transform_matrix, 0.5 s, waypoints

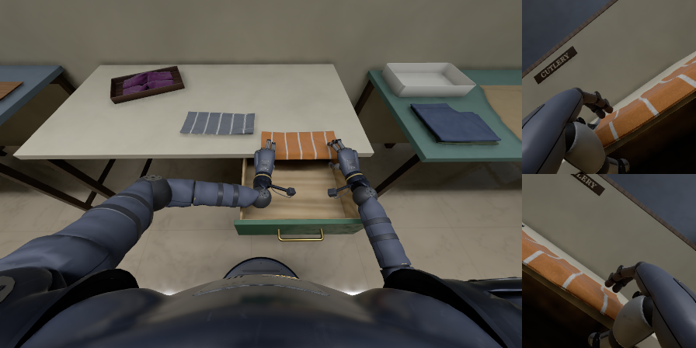R 581 -293 835, 77 14 -62, 61 10 79, 70, tips 15 4 125, 24 89 125, 6 89 126, -10 40 66, -22 39 60. L 582 -39 834, 78 -9 -62, -61 6 -79, 71, tips 15 -4 124, 24 -89 125, 6 -89 125, -10 -40 66, -21 -39 60. Base. Head 0 57. Camera 120 0 1402, 54 0 -84, 0 -100 0
right matrix: -0.171 0.610 0.774 0.581 0.985 0.104 0.136 -0.293 0.002 0.785 -0.619 0.835; gripper: 0.070; thumb: 0.015 0.004 0.125; index: 0.024 0.089 0.125; middle: 0.006 0.089 0.126; ring: -0.010 0.040 0.066; little: -0.022 0.039 0.060
left matrix: -0.113 -0.614 0.781 0.582 -0.994 0.065 -0.093 -0.039 0.006 -0.786 -0.618 0.834; gripper: 0.071; thumb: 0.015 -0.004 0.124; index: 0.024 -0.089 0.125; middle: 0.006 -0.089 0.125; ring: -0.010 -0.040 0.066; little: -0.021 -0.039 0.060
base: 0.000 0.000 0.000
head: 0.000 1.001

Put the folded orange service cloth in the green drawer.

right matrix: -0.171 0.610 0.773 0.592 0.985 0.104 0.135 -0.293 0.002 0.785 -0.619 0.845; gripper: 0.064; thumb: 0.015 0.006 0.125; index: 0.024 0.086 0.125; middle: 0.006 0.086 0.126; ring: -0.010 0.040 0.067; little: -0.021 0.039 0.059
left matrix: -0.105 -0.608 0.787 0.589 -0.994 0.061 -0.085 -0.037 0.004 -0.791 -0.612 0.846; gripper: 0.064; thumb: 0.015 -0.007 0.124; index: 0.024 -0.087 0.125; middle: 0.006 -0.086 0.125
